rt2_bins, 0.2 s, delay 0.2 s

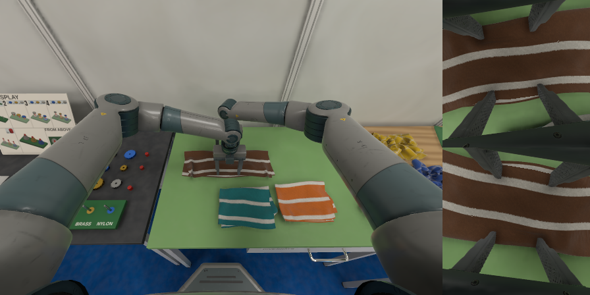R 686 -31 817, 0 -1 -100, -1 100 -1, 83. L 562 -33 816, 1 0 -100, 1 -100 0, 86. Base. Head 0 48. Camera 136 0 1465, 67 0 -75, 0 -100 0

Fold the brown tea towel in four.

0 128 128 128 128 128 128 85 128 128 128 128 128 128 84 128 128 128 128 128
